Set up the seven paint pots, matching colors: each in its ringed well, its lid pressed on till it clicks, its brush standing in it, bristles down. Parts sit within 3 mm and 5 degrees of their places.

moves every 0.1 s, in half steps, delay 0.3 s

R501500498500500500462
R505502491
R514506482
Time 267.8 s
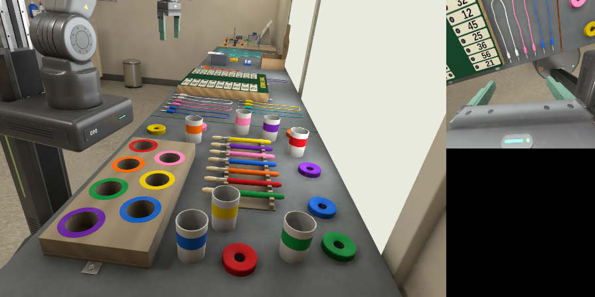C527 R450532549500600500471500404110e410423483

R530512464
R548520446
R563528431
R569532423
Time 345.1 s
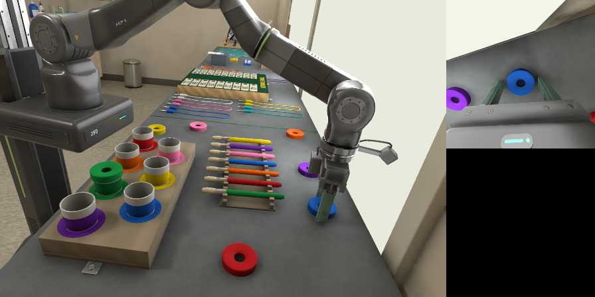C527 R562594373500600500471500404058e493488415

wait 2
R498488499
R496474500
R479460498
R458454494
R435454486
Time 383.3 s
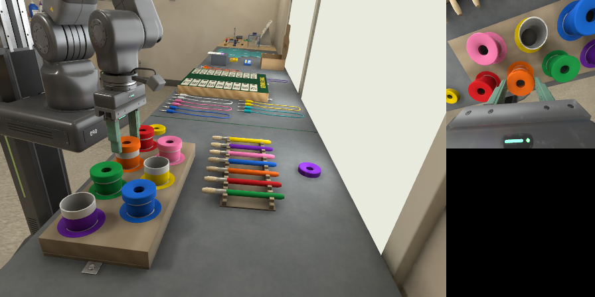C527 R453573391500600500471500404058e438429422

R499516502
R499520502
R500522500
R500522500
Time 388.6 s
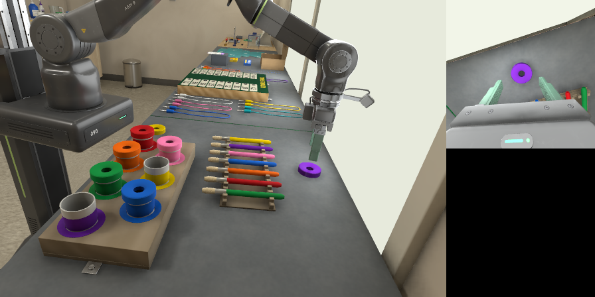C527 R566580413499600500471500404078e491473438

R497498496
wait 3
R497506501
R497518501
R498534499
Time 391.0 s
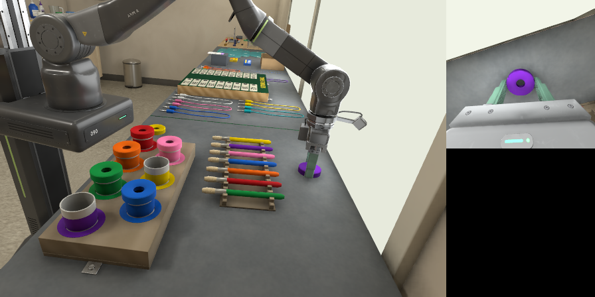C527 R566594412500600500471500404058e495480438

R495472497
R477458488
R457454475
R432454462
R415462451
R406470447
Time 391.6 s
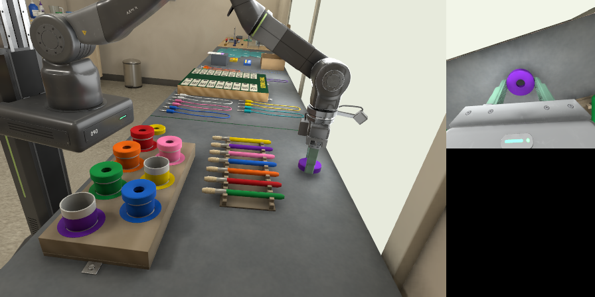C527 R563588410500600500471500404058e491472436

R404476446
R404480446
R404482446
R404482446
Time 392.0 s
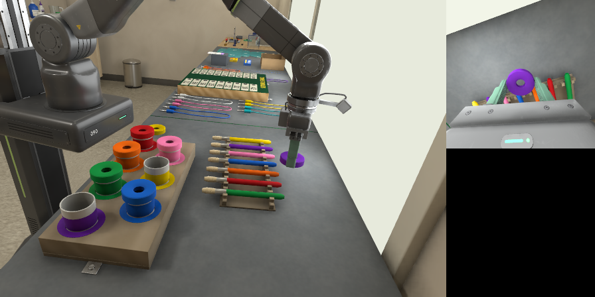C527 R545580400501600500471500404058e480459430

R404480446
R404480446
R404482446
R404482446
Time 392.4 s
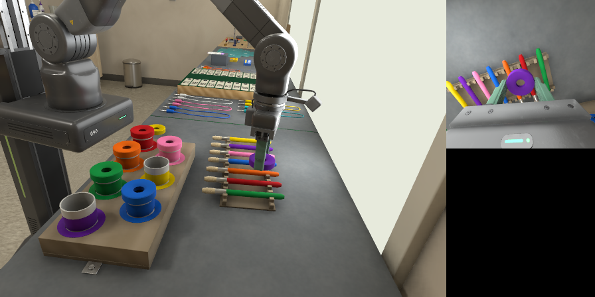C527 R524577387501600500471500404058e470449423

R404482446
R404482446
R404482446
R404482446
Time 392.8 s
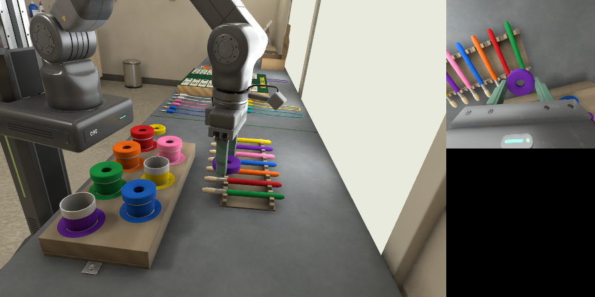C527 R503573375501600500471500404058e458442416

R406482447
R403482448
R403482448
R403486448
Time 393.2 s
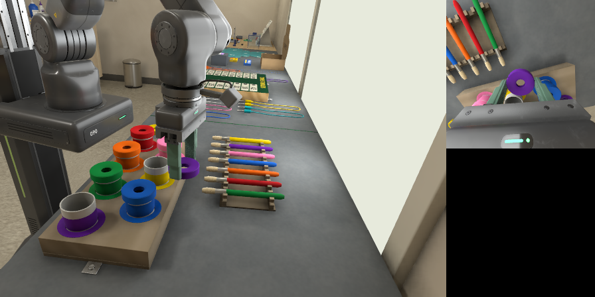C527 R483569363501600500471500404058e447438410

R406490447
R413502450
R425512459
R450518474
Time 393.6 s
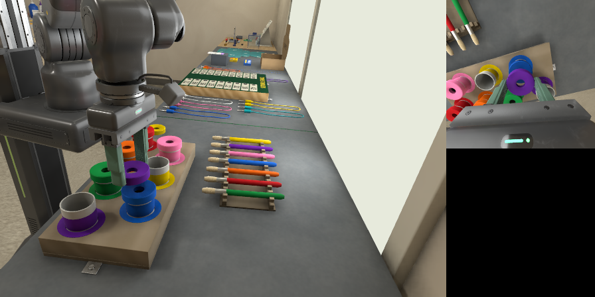C527 R462566351501600500471500404058e436435404

R475520487
R492514498
hold
hold
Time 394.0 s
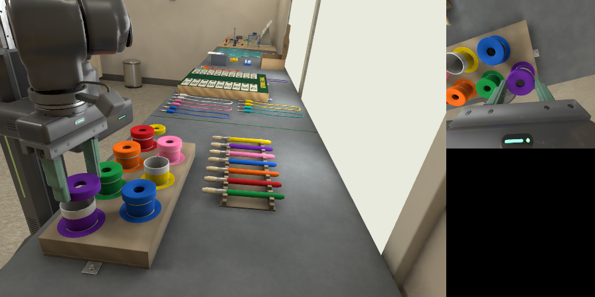C527 R448569343501600500471500404058e432437397

hold
R499498502
hold
R501498503
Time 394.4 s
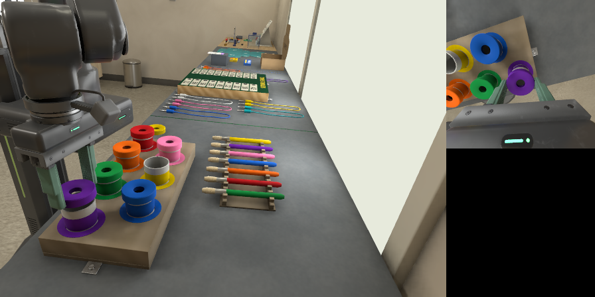C527 R448570343500600500471500404058e432438397

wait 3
R501506503
R501512503
R499516502
R499514502
R499514502
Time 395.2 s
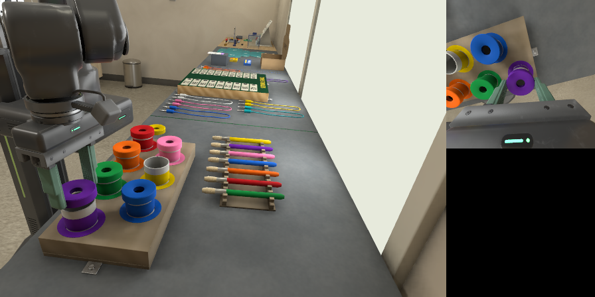C527 R448571343500600500471500404058e433438396

R500516504
R500520504
R500522504
R499518502
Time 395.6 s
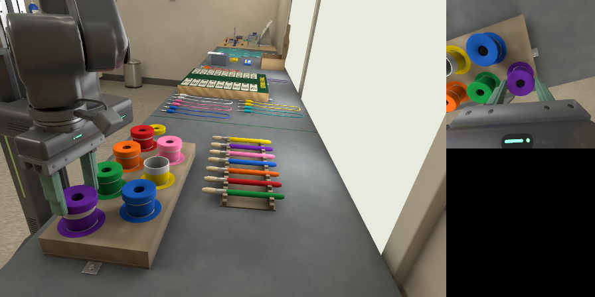C527 R448574343500600499471499404058e434440395

R499520502
R502522501
R504520502
R504510502
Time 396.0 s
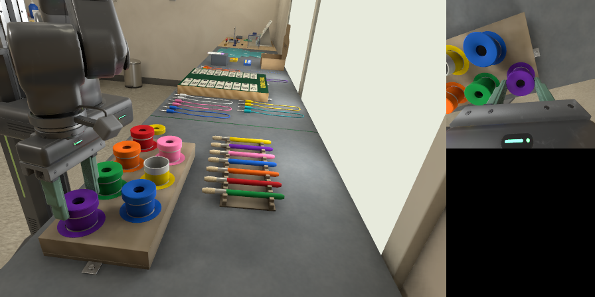C527 R448576343501600500471500404058e434441393

R504502502500502500520
R504498502
R501498503
hold
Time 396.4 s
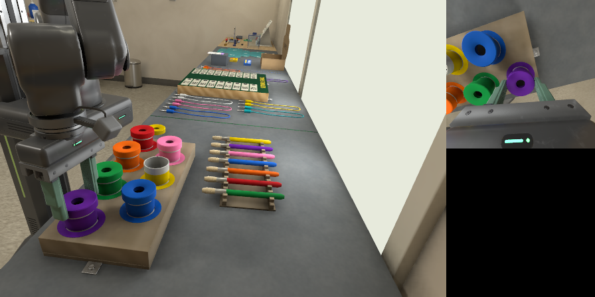C527 R448576343500600500471500404058e434441394

hold
hold
hold
hold
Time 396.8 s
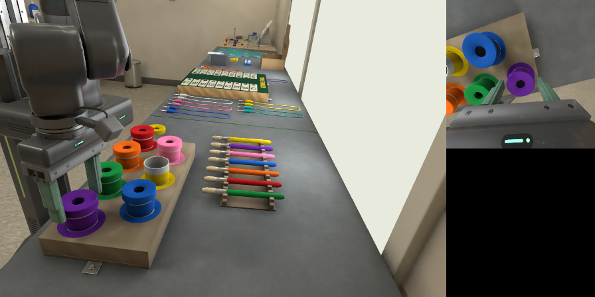C527 R448576343500600500470500404078e435441394

R499484502
R498470504
R500458513500498500500
R500456530500496500500
R503462560501490498500
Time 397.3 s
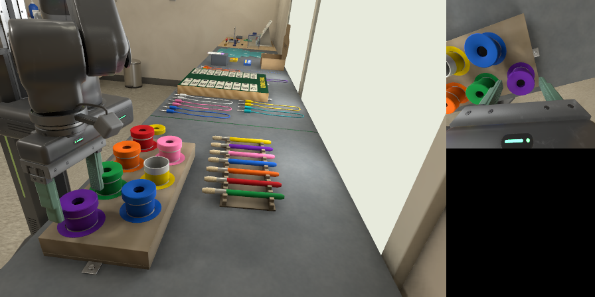C527 R448573343500600500470500404078e433439396

R502472587501482498500
R505484604502470496500
R505492611503460495500
R505500613503454495500
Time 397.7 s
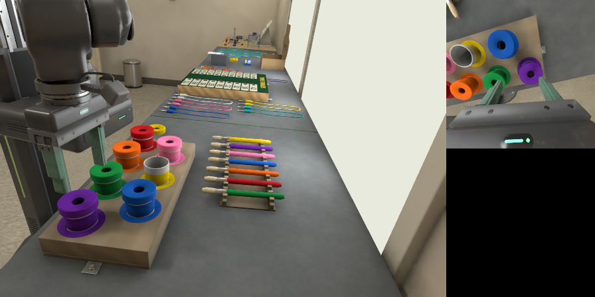C527 R449565355501600500478500402078e430432407

R504502615503452495500
R505502615505454496500
R506502614505454496500
R505504613503452495500
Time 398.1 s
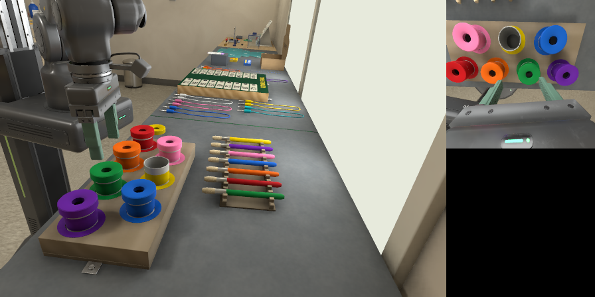C527 R450565379504600503511502401078e428426420

R504504615503452495500
R505502615505454496500
R506502614505454494500
R505504613505452494500
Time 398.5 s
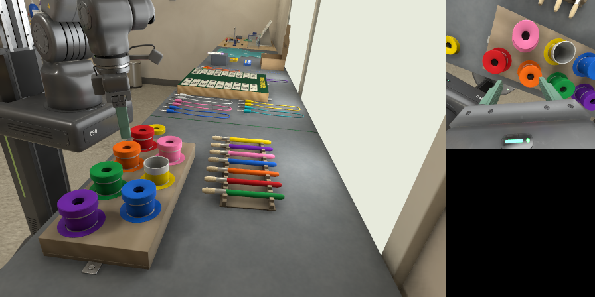C527 R451565404506600506545503411078e426422432

R506504614505452496500
R505504615505452496500
R506506614504454493500
R505514611505454494500
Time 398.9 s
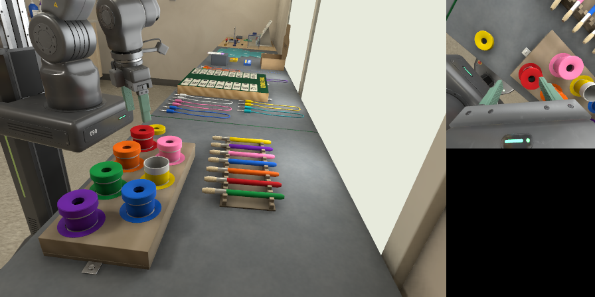C527 R452566428506599511573503432078e425421444

R505526608505456496500
R506540593504466497500
R504550574504478497500
R504546545
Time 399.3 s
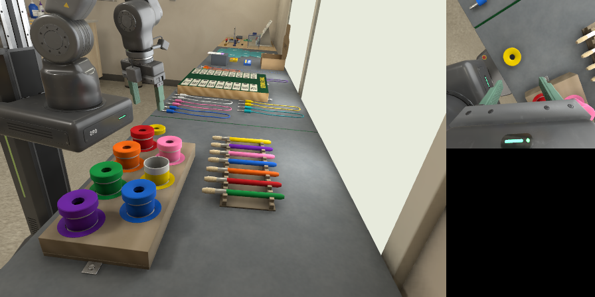C527 R452570452506599515592501461078e428422455

R503534520503496499500
R503518504
hold
hold
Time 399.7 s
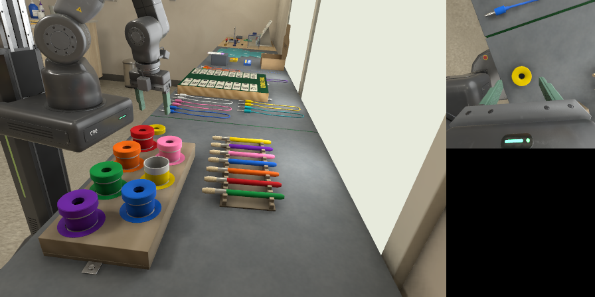C527 R453579463505599516596500471078e444428464

hold
hold
hold
hold
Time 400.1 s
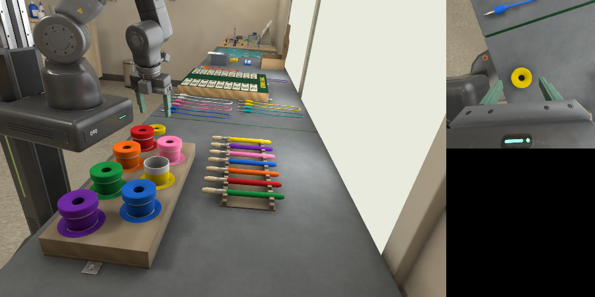C527 R453580463505598517596500471078e445429464

R501500498
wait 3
R500508500
R500520500
R501536498
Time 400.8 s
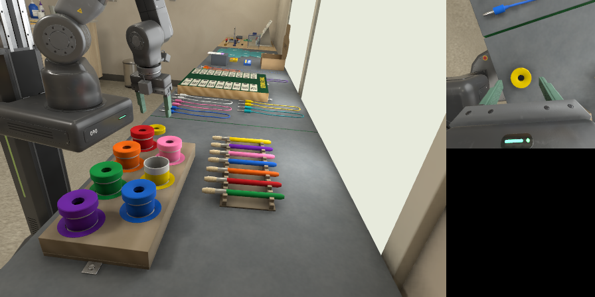C527 R453580462505598517596500471078e445429464

R499546497
R501544498
R501536498
R498526499500500500500
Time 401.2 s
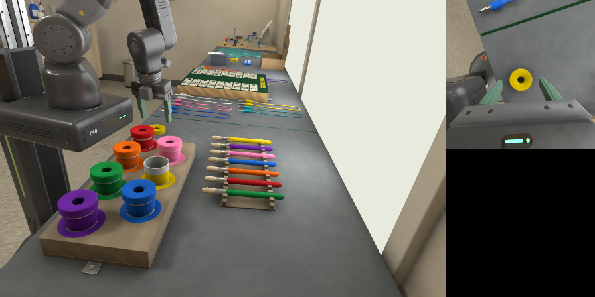C527 R454587462505598517596500471078e457436463

R498518499
hold
hold
hold
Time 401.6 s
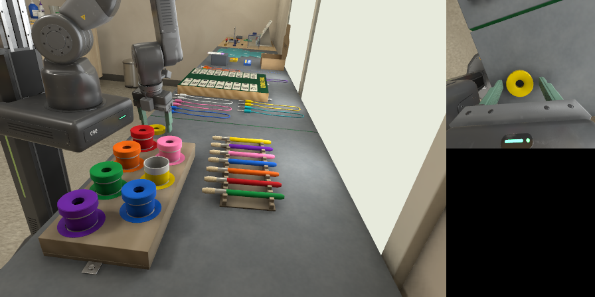C527 R454593462505598517596500471078e467443459

R498500499500500500465
hold
R498500499
hold
hold
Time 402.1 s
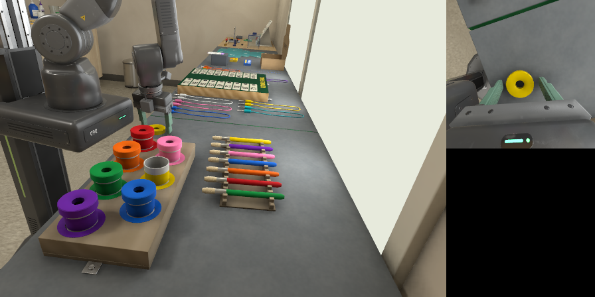C527 R454594462505598517596500471078e467443459

hold
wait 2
R497488501
R498472499
R500450496
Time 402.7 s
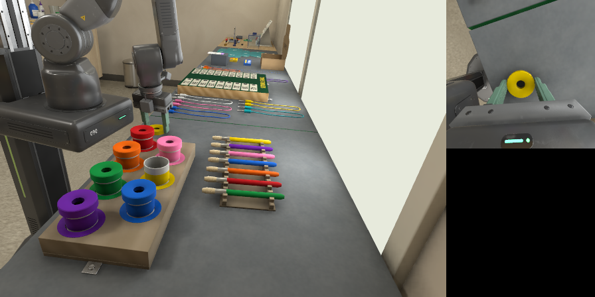C527 R454594462505598517596500471058e468443458

R502432488
R505420473
R509416453
R515430429
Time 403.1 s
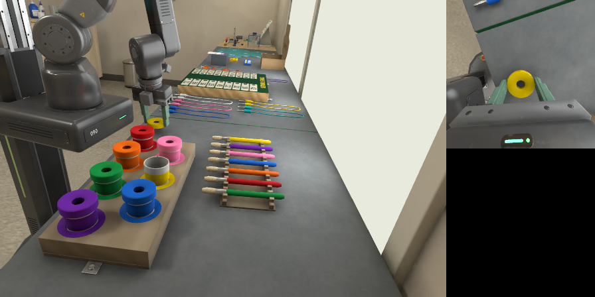C527 R454584461505598517596500471058e452432462

R518448413
R521468403
R523484399
R524494398
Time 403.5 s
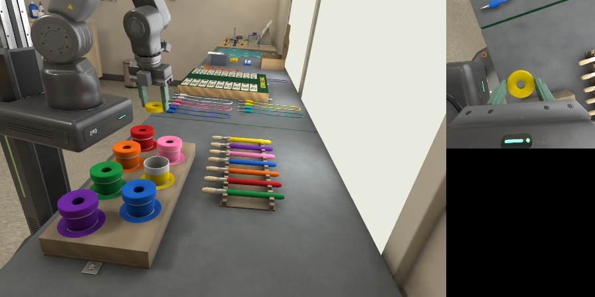C527 R457568447505598517596500471058e429422451

R522500397
R522502397
R524502398
R524502398
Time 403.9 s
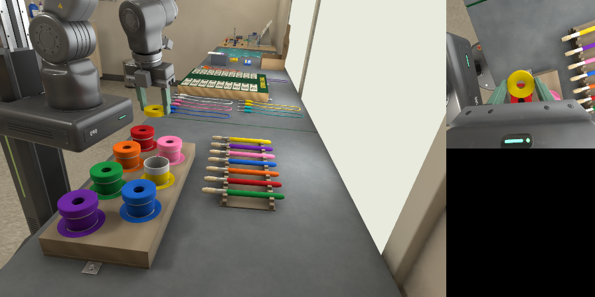C527 R462566426505598517596500471058e431423440

R522504397
R522504397
R523506399
R521508407
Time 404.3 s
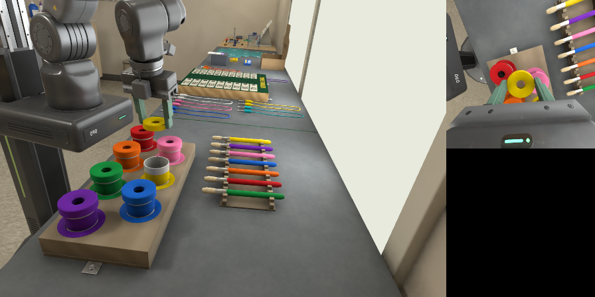C527 R467566403505598517596500471058e436427428

R517512419
R512514443
R507514470
R501508489
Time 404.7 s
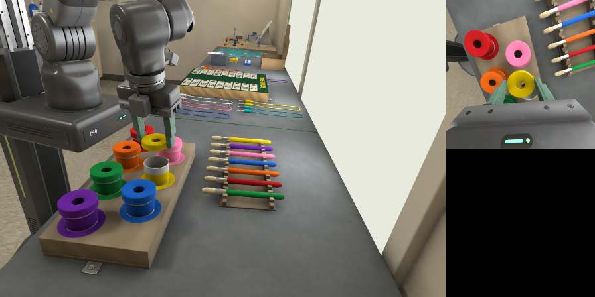C527 R472568383505598517596500471058e441432415

hold
hold
hold
hold
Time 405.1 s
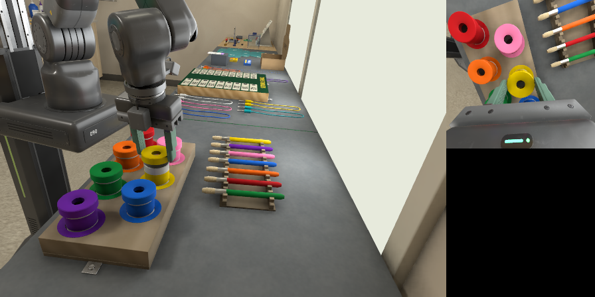C527 R472570378505598517596500471058e443435412

hold
hold
R498498504
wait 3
R501506503
R501512503
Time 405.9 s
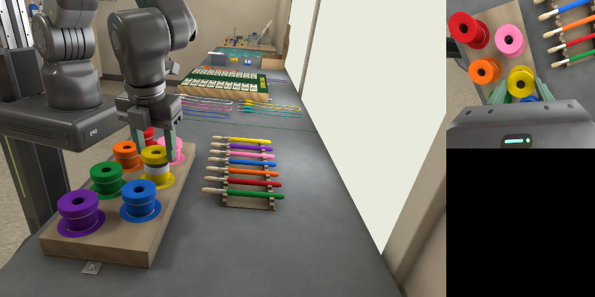C527 R472570379505598517596500471058e443434412

R499516502
R499516502
R499514502
R497514501
R499516502
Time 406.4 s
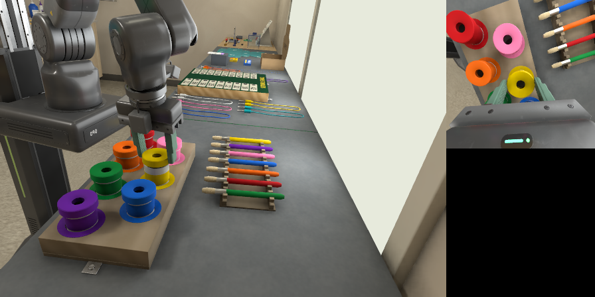C527 R473573379505598517596500471058e445436411

R499520502
R497526501
R497530501
hold
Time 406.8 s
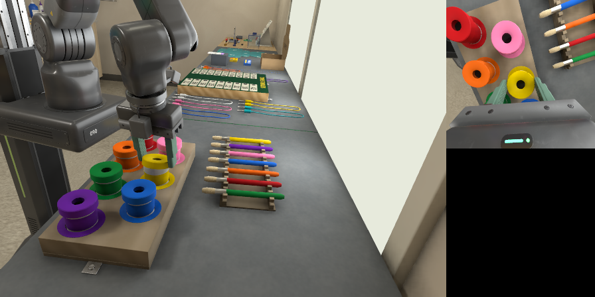C527 R473574379505598517596500471058e446437410

R498522504
R498510504
R498500504500502500520
R498498504
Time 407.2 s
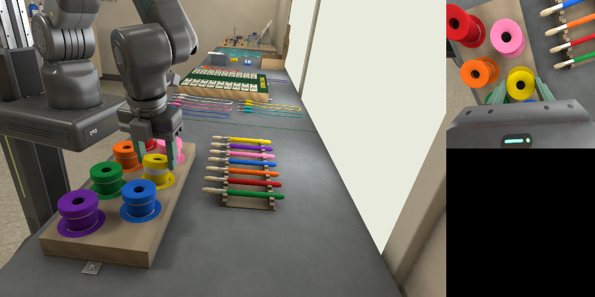C527 R473576379505598517596500471058e446438409

hold
hold
hold
hold
